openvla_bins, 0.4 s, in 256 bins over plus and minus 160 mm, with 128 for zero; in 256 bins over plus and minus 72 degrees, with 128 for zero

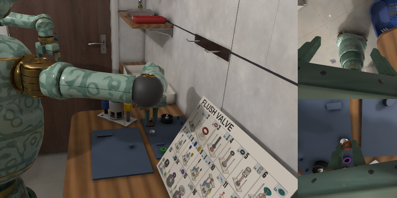R 8 95 1070, -3 91 41, -94 12 -33, 20. L -495 -159 1294, -3 91 40, 89 21 -41, 110. Base. Camera 594, 3 -91 -40

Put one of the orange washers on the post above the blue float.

88 66 142 127 146 136 38 128 128 128 128 128 128 255 128 128 128
